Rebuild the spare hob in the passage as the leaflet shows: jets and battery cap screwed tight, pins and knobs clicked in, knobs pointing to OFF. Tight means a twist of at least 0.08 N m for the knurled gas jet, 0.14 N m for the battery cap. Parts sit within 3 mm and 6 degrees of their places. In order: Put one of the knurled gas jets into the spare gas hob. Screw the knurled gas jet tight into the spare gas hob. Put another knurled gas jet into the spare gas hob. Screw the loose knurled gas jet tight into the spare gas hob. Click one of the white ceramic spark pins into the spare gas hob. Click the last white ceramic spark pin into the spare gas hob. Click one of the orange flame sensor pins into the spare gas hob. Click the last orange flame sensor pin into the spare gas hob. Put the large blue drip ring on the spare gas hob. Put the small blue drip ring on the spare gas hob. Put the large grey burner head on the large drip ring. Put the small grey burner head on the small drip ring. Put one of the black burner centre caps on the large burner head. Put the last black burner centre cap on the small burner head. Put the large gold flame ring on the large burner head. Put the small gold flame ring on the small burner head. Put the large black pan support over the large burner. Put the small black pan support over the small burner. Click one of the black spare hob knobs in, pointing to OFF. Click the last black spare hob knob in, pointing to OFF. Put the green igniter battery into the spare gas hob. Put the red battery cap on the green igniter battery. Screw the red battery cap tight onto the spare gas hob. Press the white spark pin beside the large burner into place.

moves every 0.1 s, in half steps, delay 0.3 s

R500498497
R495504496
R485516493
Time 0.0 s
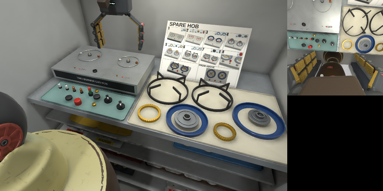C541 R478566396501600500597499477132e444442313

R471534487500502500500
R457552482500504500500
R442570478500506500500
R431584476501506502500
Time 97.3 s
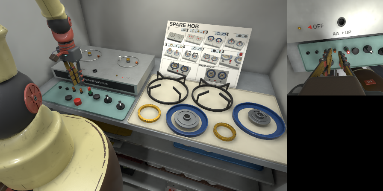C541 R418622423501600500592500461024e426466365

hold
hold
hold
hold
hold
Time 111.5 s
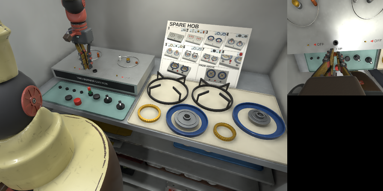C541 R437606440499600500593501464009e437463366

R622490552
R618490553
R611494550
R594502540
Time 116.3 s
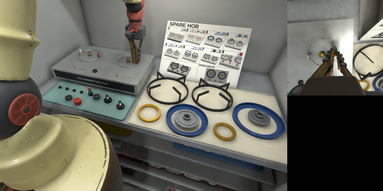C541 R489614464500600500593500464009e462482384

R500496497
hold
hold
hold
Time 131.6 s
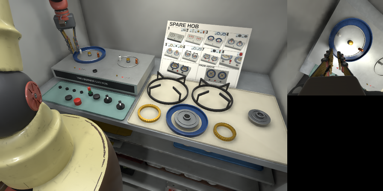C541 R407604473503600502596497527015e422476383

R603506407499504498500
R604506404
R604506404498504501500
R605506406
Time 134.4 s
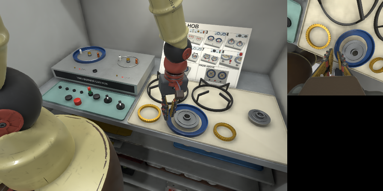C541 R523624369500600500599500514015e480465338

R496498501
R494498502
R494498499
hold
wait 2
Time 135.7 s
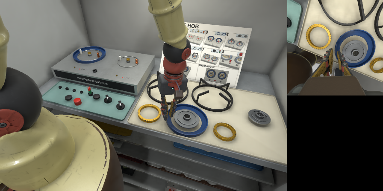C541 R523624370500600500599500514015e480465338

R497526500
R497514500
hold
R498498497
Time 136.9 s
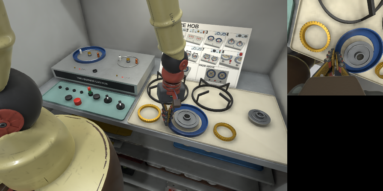C541 R522633369500600500599500514002e484470341

hold
hold
hold
hold
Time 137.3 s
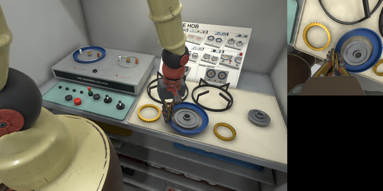C541 R522629369500600500599500514002e482468340

R499480498
R497464500
R496440501
R490426510
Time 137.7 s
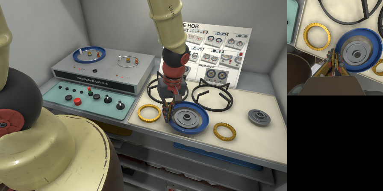C541 R523628370500600500599500514002e482467340

R472426540500504500500
R449440572500506500500
R435460597500506500500
R429472609500506500500
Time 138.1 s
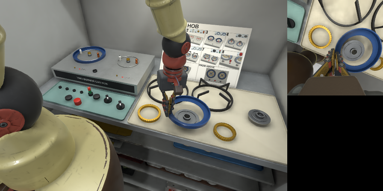C541 R522618370500600500599499514002e476461336

R426478612500506500500
R424480610503508500500
R424478610503508500500
R424478610503508500500
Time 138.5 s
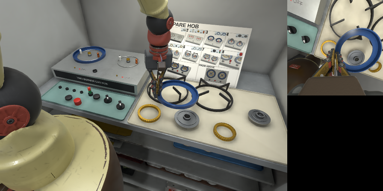C541 R510609389501600499600499509002e466457341

R423480611503506500500
R424480613504506502500
R426480612503508500500
R426482612503508500500
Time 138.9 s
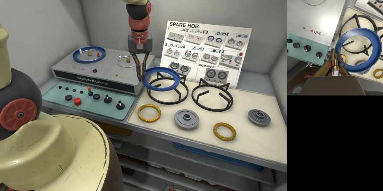C541 R494605412502600499600498503002e459459351

R426488612503508500500
R426494612503508500500
R428498608503506500500
R431500602503506500500
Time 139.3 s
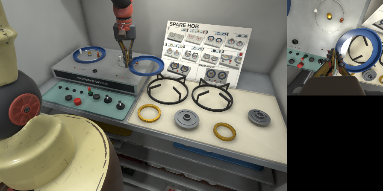C541 R479601436502600499600498498002e453462362

R442506587503506500500
R455510567503504500500
R470512544
R481508529503502500500
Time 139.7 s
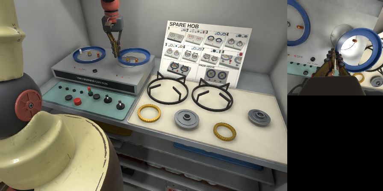C541 R463601459503600499600497493002e447470376

hold
R498498501
hold
hold
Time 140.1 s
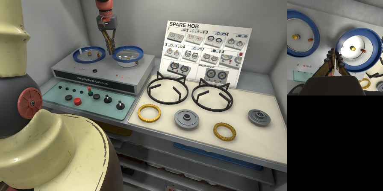C541 R456604470502600500600498491002e444476383

hold
hold
hold
R505496496
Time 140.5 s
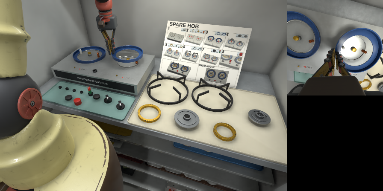C541 R455604471502600500600498490002e444476383

hold
R505496496
hold
hold
hold
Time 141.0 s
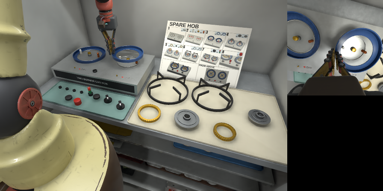C541 R456604471502600500600498490002e444476383

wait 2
R500508497
R499520496497500500500
R499530496
R500530500
R502526499
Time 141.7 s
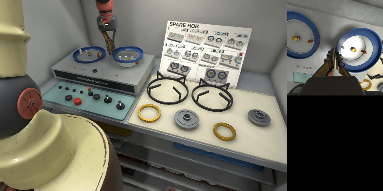C541 R456606470502600499600498490002e444477385

R500520497
R502512496
R502508496
R502506499
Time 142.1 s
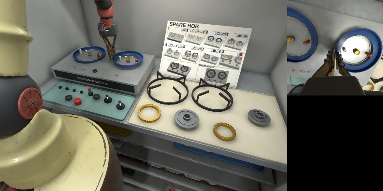C541 R456612471502600499600498491002e444480387

R502506499
hold
hold
R501498494500500500510
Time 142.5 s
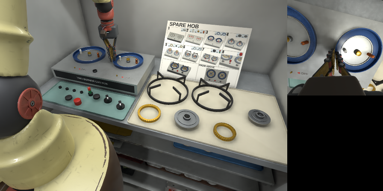C541 R456615471502600499600498490002e445482388

R501496494500500500509
hold
hold
hold
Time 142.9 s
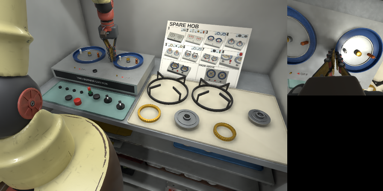C541 R456615471502600500600498491002e444482388

hold
hold
hold
R502482499
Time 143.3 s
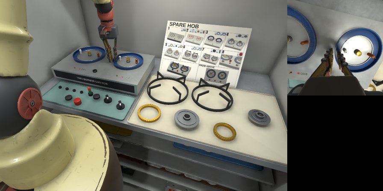C541 R456615471502600499600498491015e444482388

R502466496
R507444490
R518434477501502502540
R545446450501502502540
R571472421498504501540
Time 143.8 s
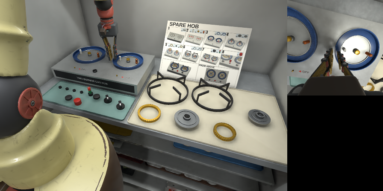C541 R456609470503600500600497491015e444478385

R585490403498504501540
R587496399500504500540
R589498398500504500540
R589502398498504501540
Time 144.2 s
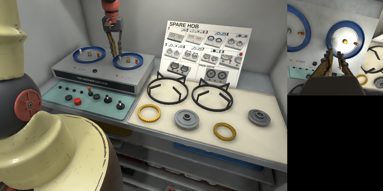C541 R466602458502600500599498488019e448471377

R587508399497504500540
R586514397499504498540
R587516399499504498540
R587516399499504498540
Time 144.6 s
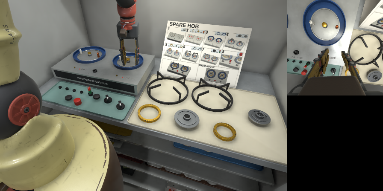C541 R487603435500600500599500485057e458464362

R587516399499504498540
R587516399499504498500
R586518397497504500500
R587516399499504498500
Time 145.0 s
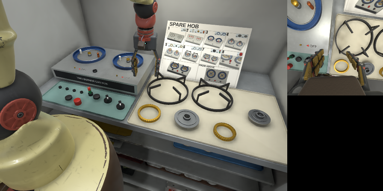C541 R506607414501600501598500482092e466462353

R588516401499504498500
R587516402499504498500
R584520404
R575528410499504498500
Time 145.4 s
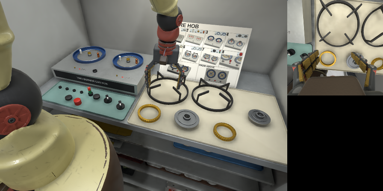C541 R524611392500600501598500480115e476462345

R556542431
R539554454
R521548475
R509532486
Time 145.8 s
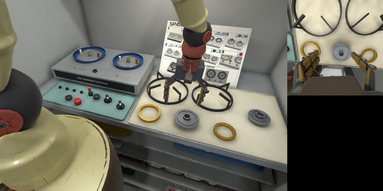C541 R539616376499600501597501477115e484465339

R502514493
hold
hold
hold
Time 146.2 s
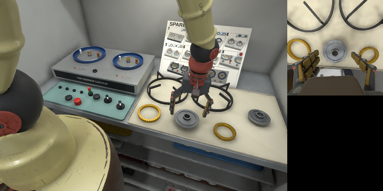C541 R543626371500600500597501477115e492471339

hold
hold
R496498501
hold
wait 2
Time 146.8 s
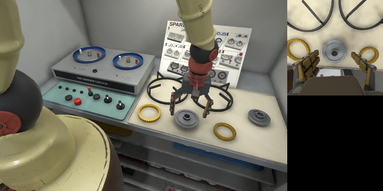C541 R544626371500600500597500477115e492471339

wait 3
R496506498500502500500
R496518498
R496528498
R499528498500500500480
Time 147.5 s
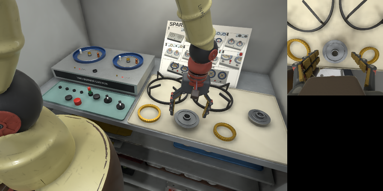C541 R543626371500600500597500477115e492471340

R499520498
R497510500
R497502500
hold
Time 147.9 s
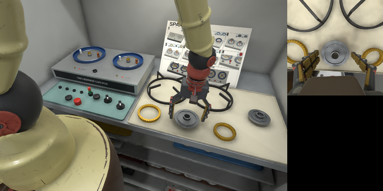C541 R543632371500600500597500477115e495475341

hold
hold
hold
hold
